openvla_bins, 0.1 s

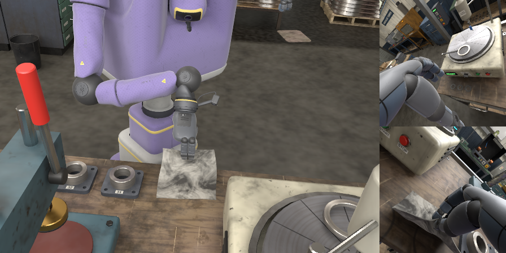R -4 76 1007, -5 84 54, -8 54 -84, 0, tips 17 32 106, 26 42 107, 7 42 107. L 181 -297 868, -6 82 57, -65 -47 60, 83, tips 17 11 104, 26 -92 107, 7 -92 107. Camera 718, 6 -82 -57

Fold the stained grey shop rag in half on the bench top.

128 132 125 142 129 128 0 128 128 128 128 128 128 128 128 128 128 128 128 128 128 128 255 128 128 128 128 128 128 128 128 128
